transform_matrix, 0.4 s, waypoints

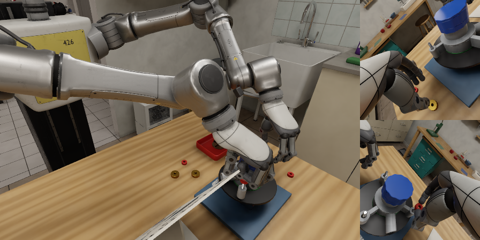R 800 52 126, 0 0 -100, 98 20 0, 4, tips 17 37 122, 18 68 123, 7 47 76, -11 44 67. L 798 255 73, 0 0 -100, -91 42 0, 37, tips 14 -24 135, 26 -77 135, 7 -78 135, -11 -44 72. Base. Camera 899 -278 477, -55 65 -53, 76 65 0
right matrix: -0.203 0.979 0.003 0.800 0.979 0.203 -0.002 0.052 -0.003 0.003 -1.000 0.126; gripper: 0.004; thumb: 0.017 0.037 0.122; index: 0.018 0.068 0.123; middle: 0.007 0.047 0.076; ring: -0.011 0.044 0.067
left matrix: -0.420 -0.908 -0.001 0.798 -0.908 0.420 0.003 0.255 -0.002 0.002 -1.000 0.073; gripper: 0.037; thumb: 0.014 -0.024 0.135; index: 0.026 -0.077 0.135; middle: 0.007 -0.078 0.135; ring: -0.011 -0.044 0.072
base: 0.000 0.000 0.000

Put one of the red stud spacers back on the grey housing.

right matrix: -0.208 0.978 -0.002 0.800 0.978 0.208 -0.001 0.052 0.000 -0.002 -1.000 0.120; gripper: 0.002; thumb: 0.017 0.039 0.122; index: 0.018 0.065 0.123; middle: 0.007 0.047 0.075; ring: -0.011 0.045 0.067
left matrix: -0.420 -0.908 -0.001 0.799 -0.908 0.420 0.003 0.255 -0.002 0.002 -1.000 0.073; gripper: 0.038; index: 0.026 -0.078 0.136
